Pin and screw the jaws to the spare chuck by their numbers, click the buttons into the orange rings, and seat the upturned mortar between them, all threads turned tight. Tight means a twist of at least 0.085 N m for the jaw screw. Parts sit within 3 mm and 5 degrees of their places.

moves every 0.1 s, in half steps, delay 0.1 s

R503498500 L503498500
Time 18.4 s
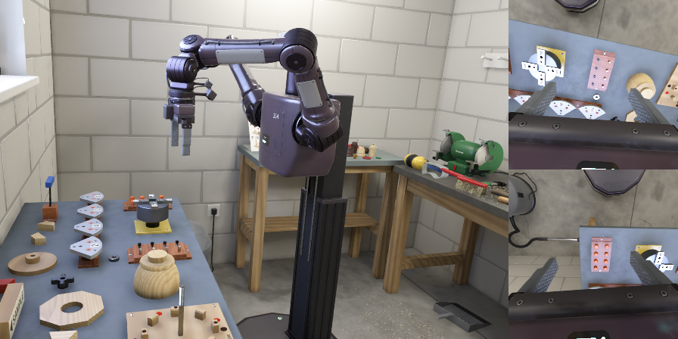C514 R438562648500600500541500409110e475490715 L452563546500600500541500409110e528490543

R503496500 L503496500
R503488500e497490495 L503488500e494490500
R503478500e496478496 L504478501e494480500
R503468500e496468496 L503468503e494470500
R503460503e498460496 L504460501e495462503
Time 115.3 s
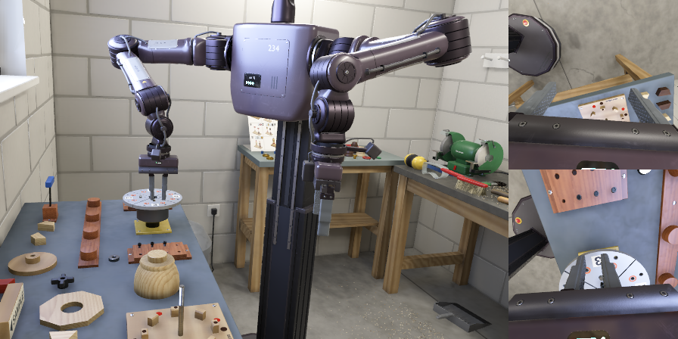C514 R435605557500600500402500480023e396499612 L537575454500600500494500400110e599482488

R537548426499518499500e528534405
R530556439499516499500
R523560453499516501500
R514556469499514501500
R506544487499508499500
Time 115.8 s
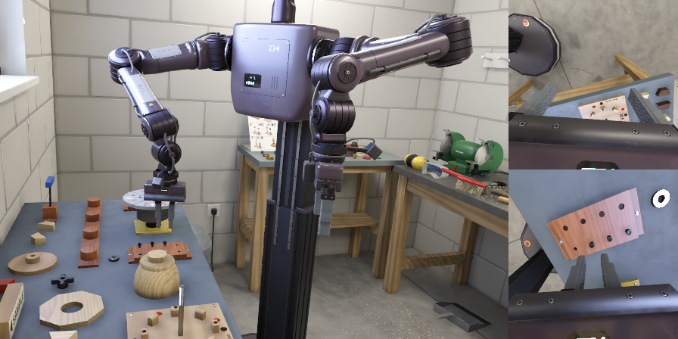C514 R444619539500600501400500497023e403509588 L538575454500600500494500400110e599482488

R500526500499504499500
R499510504
hold
hold
hold
R500512500
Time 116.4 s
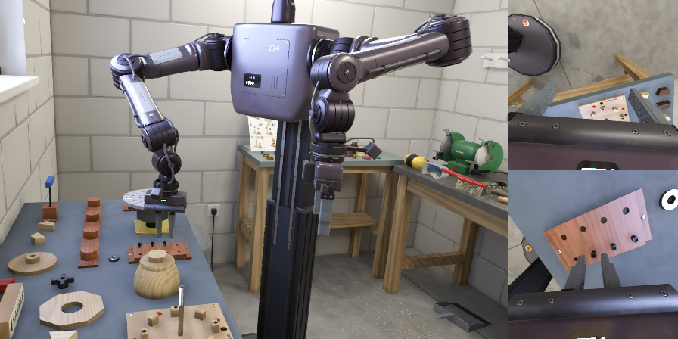C514 R444625538500600500400500500023e405513586 L538575454500600499494499400110e599482488

R499526501
R499526504
R499516504
R500508503
hold
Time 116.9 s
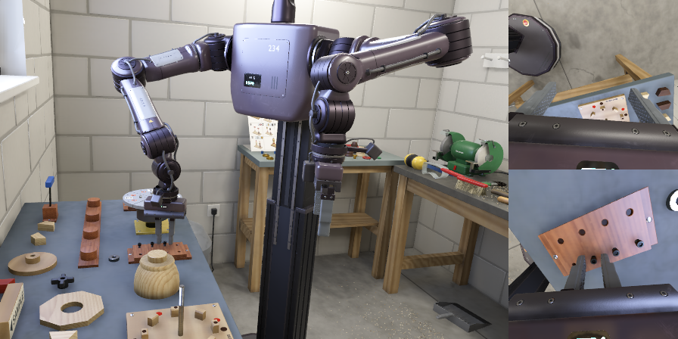C514 R444630538500600500400500500023e406516585 L538575454500600500494500400110e599482488

hold
hold
R500498503499500501478
hold
R499498501500500500500
hold
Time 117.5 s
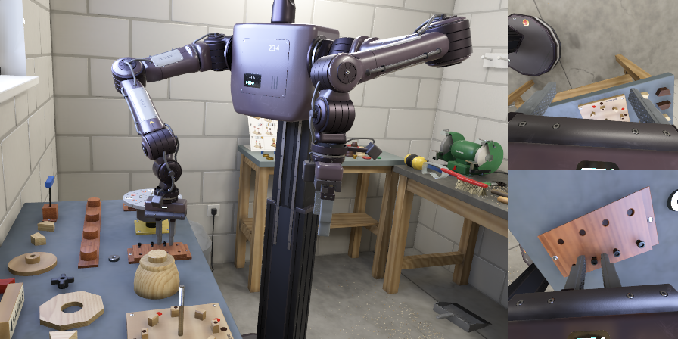C514 R444630538500600500400500500011e406516585 L538575454500600500494500400110e599482488

hold
hold
R500490503
R500476503
R499456507
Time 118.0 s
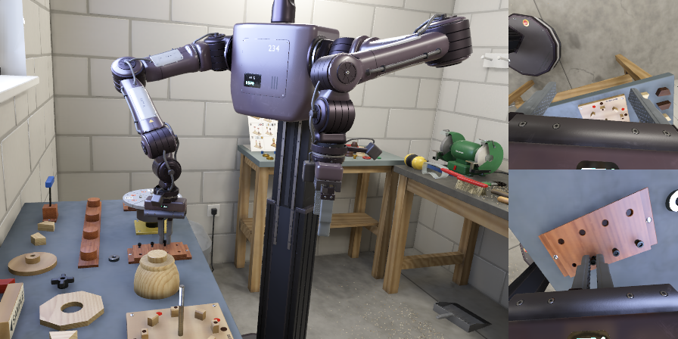C514 R444627538500600500400500500009e406515586 L538575454500600500494500400110e599482488

R495438514500498500500
R488426529500494500500
R480424549500490500500
R474432565500488500500e470450564
R469442577501486499500
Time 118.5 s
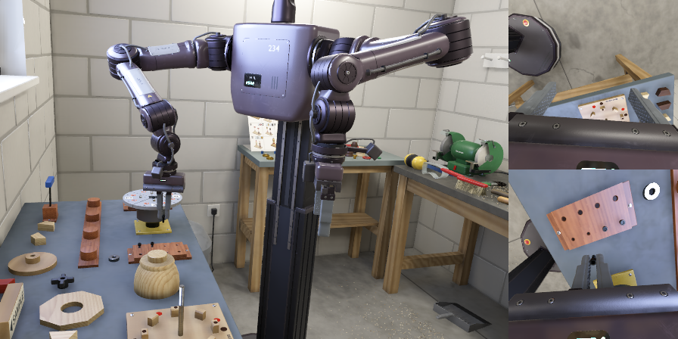C514 R441610545500600499400499494009e400506594 L538575454500600500494500400110e599482488

R467452586501484499500
R464462588500484500500
R463472590501486501500
R463482593501486501500
R463492590500486500500
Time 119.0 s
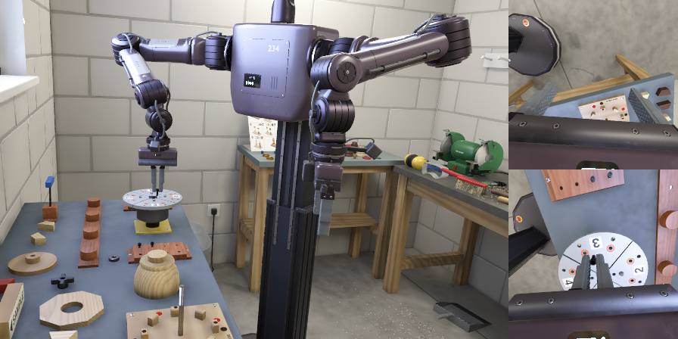C514 R430599571500600500402499478009e396497628 L538575454500600500494500400110e599482488

R467502583501486499500
R474512565500488500500
R484522539500492500500
R493520517
hold
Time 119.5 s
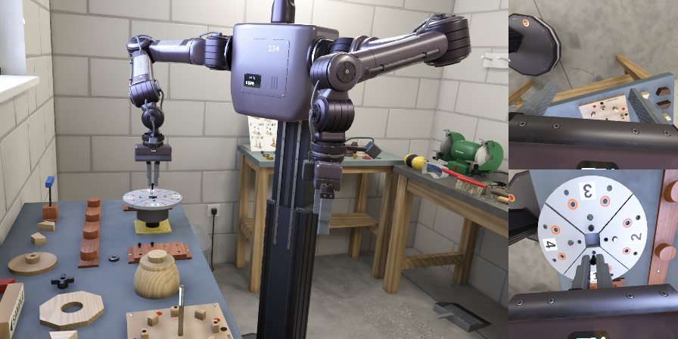C514 R424602586500600500405500470009e401497647 L537575454500600499494499400110e599482488

R501500501
hold
hold
hold
R500504503
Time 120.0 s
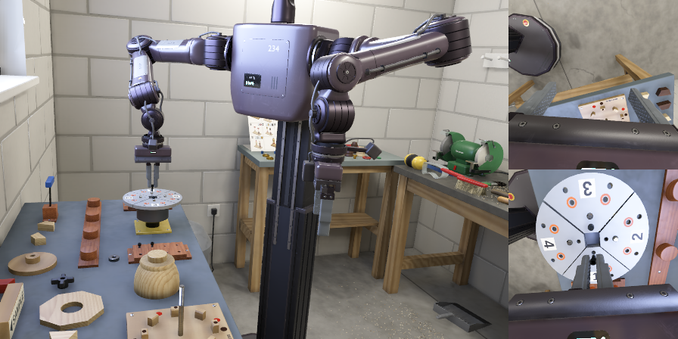C514 R424603586500600500405500470009e401498647 L538575454500600500494500400110e599482488

R501510501
R501512501
R501510501
R501508501
R500506503
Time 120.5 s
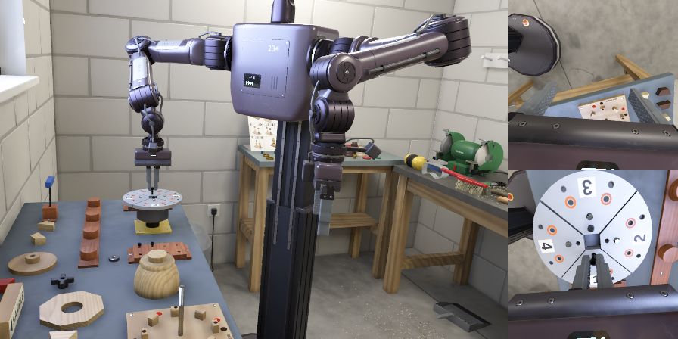C514 R424605586500600500405500470009e401498646 L537575454500600500494500400110e599482488

R500506503
R501504501
R501502501
hold
hold
R500506503
